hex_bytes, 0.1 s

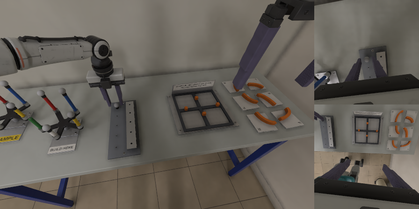R 237 181 226, 0 100 0, 100 0 6, 128. L -190 469 424, 0 100 0, 99 0 15, 42. Base. Camera 515, 0 75 66, 100 0 0

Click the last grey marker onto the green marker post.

8008008008008008000008077FE83C800800800ACE800800800
